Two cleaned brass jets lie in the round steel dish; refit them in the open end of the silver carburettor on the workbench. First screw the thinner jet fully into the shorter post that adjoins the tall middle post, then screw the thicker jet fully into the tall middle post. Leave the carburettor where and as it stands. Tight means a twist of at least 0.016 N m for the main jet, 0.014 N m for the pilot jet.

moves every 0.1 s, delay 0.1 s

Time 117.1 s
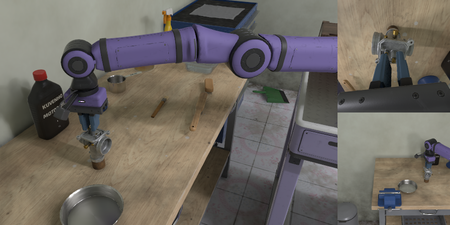C533 R448620414500600500401500486014e551571432

R502496502500447501500
R502499501500448500500
R502498501501449501500
R502499500501453501500
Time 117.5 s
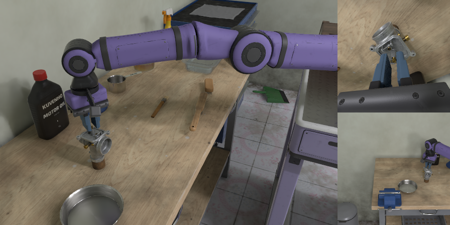C533 R448620414500600500432500427014e551569433

R502498501500459500500
R501498501500470500500
R501498500500481500500
R502498500500490500500
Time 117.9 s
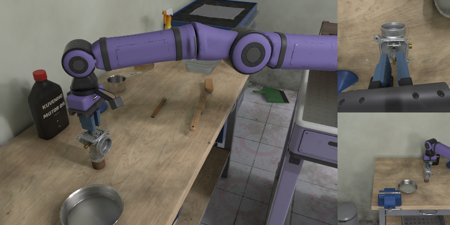C533 R448619414500600500473500404014e551572432

hold
hold
hold
R502498501500506501493
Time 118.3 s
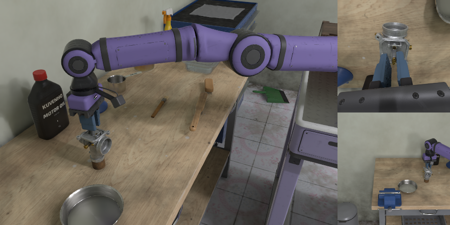C533 R448620414500600500476500403014e551572433

R502498501500513501500
R502497501500523500500
R502498500500532500500
R502498500499542500500
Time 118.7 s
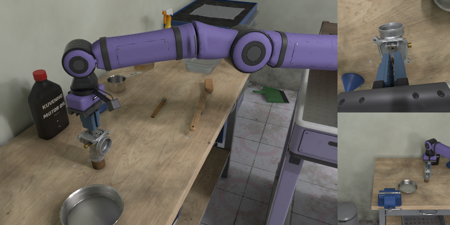C533 R448620414500600501446500416006e551570433

R502499500499550500497
R502499501500552500500
R502499500499553499500
R502500501499553499506
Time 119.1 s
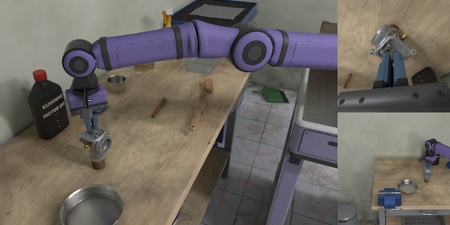C533 R448620414500600500402500478006e551570432

R502500500500553500500
R502500500500553500500
R502499500499552500500
R502500500499552500500
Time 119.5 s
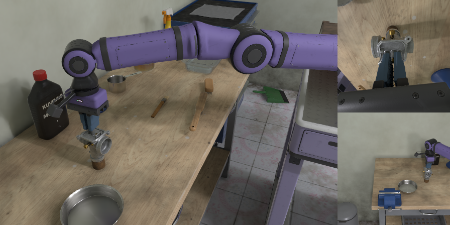C533 R448620414499600500421499562006e552569432

R502500500499554499500
R502500500499554499500
R502500500500553500500
R502500500500553500500
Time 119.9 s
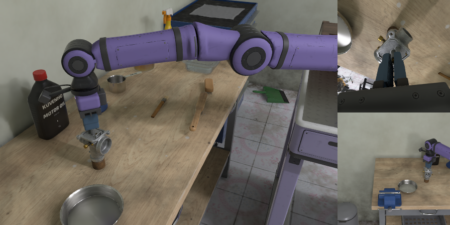C533 R448620414500600500480500598006e552569431

R502500500499553500500
R502500501499554500500
R502500500499554499500
R501500500499554499500
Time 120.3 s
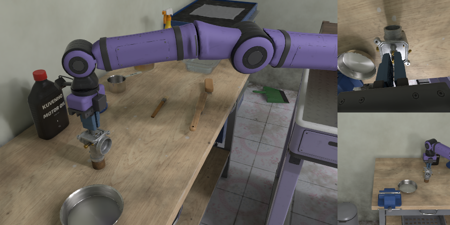C533 R448620414500600500557500582006e552570431

R501500501500552500500
R502500501500553500500
R502500500499553500500
R502500500499553500500
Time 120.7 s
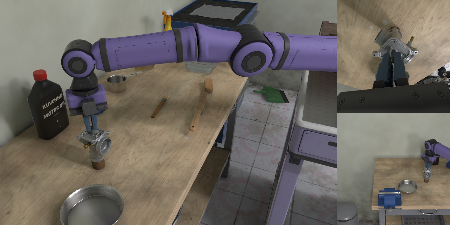C533 R448620414500600500598500518006e552570430

R502500500500554500500
R502500500500554499500
R502500500499552499500
R502499500499546500500
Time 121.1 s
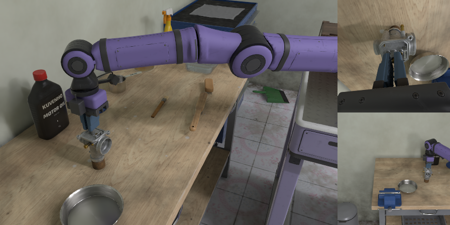C533 R448620414500600500581500441006e551572430

R502499500500537500500
R502499500500527500500
R502499501499517500500
R502499500500508500500
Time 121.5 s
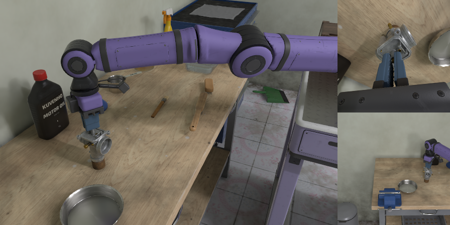C533 R448620414500600500549500413006e552570430

R501499501500502500500
hold
hold
hold
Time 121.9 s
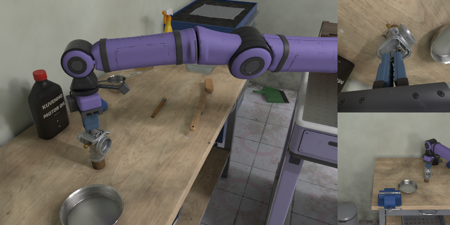C533 R448620414500600500547500412006e551572430

R502498500500493500510
R502498500500485501508
R502498501500475501500
R502497500500465501500
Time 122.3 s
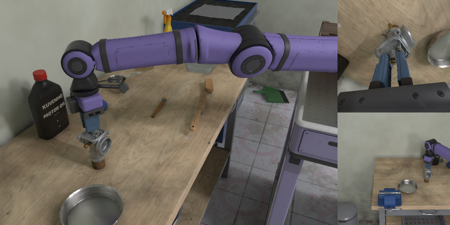C533 R448620414499600500570500429014e552569429

R502499501500456500500
R502498501500451500500
R502498501501448500500
R502498500501447501500
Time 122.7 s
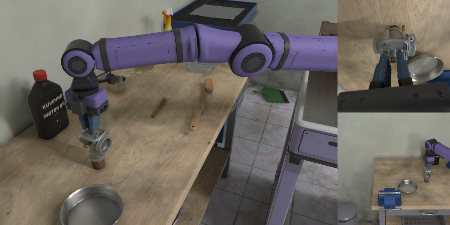C533 R448620414500600500599500485014e552571430

R502498501500448501500
R502498501500448500500
R501499501500448500500
R502499501500448501500
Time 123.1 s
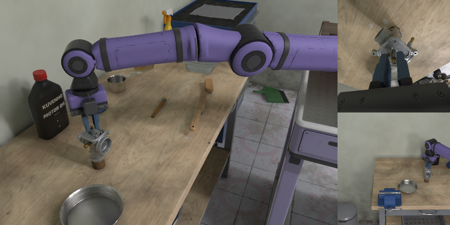C533 R448620414500600500575500566014e551572431

R502497501500448501500
R502497500501447500500
R502500501501448500500
R502499501500449501500
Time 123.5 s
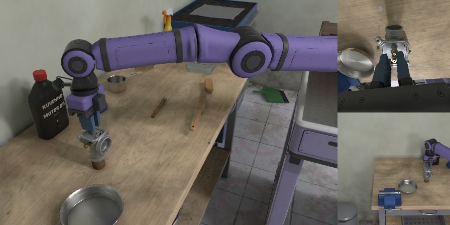C533 R448621414500600500515500599014e551571431

R502496501500448501500
R502499501500447500500
R502498501500449500500
R502498501501448501500
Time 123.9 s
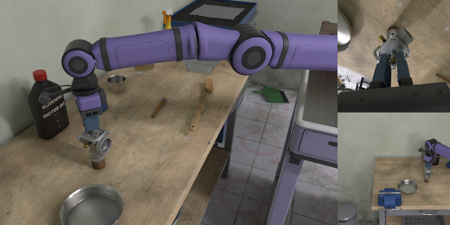C533 R448620415500600500441500581014e551570432

R502498500501448501500
R502498500500448500500
R502499501500448500500
R502499501500448501500
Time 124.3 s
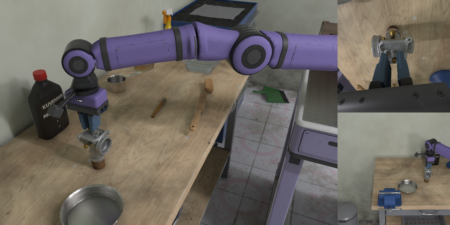C533 R448620415500600500400500506014e551570432

R502498500500448501500
R501498501501448501500
R501498501501448500500
R502498501500449500500
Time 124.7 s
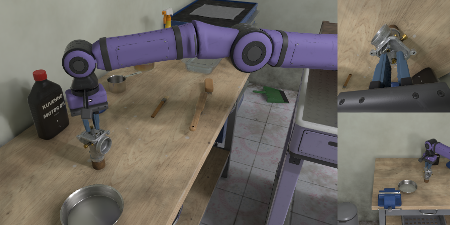C533 R448620414500600500425500434014e551571432

R502499501500453500500
R502497501500459501500
R502499500500470501500
R502497501500481501500
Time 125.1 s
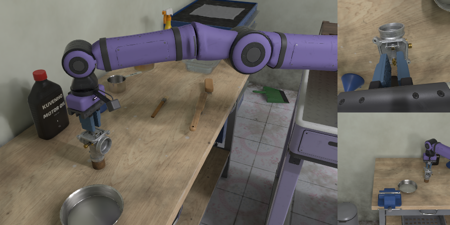C533 R448620415500600500467500406014e551569433

R502498501500491500500
R502499500500497500500
hold
hold
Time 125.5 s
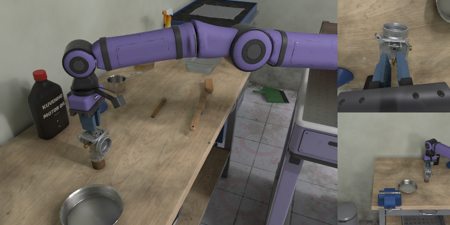C533 R448620415500600500475500403014e551569433

R501498500500506500493
R501498500500513500500
R502499500500522500500
R502499501500532500497
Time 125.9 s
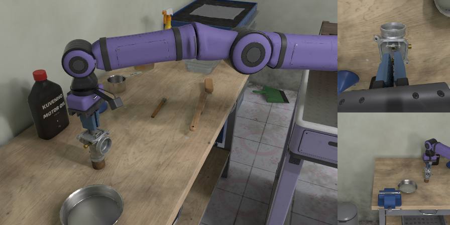C533 R448620414500600500457500410006e551570433

R502499500499542500500
R502499500499550500500
R502500501500553499507
R501500500500553499500
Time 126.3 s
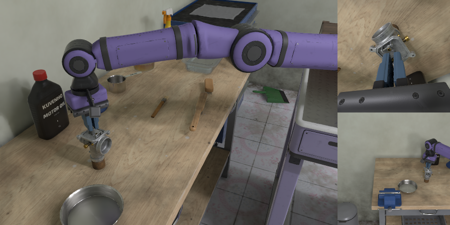C533 R448620414500600500405500468006e551571432

R501500500500553500500
R502500500499553500500
R502500500499553500500
R502500501499554500500
